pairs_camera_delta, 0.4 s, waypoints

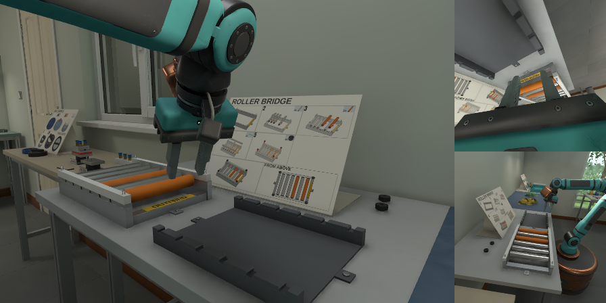R -68 28 487, -23 78 58, -88 9 -46, 38. Camera 248, -1 -99 -16

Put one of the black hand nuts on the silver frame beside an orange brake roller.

position x=+139 y=+1 z=-104 rotation rx=-0.2 ry=+10.8 rz=+1.3
